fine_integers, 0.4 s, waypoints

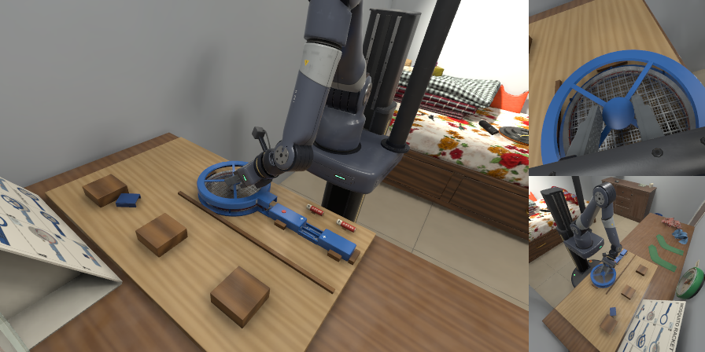R 401 -120 72, 3 -77 -64, -100 -4 0, 38. Camera 854 336 528, -65 -51 -57, -65 76 6
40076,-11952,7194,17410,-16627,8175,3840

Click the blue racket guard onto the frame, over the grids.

40077,-11954,5594,17413,-16630,8172,2850
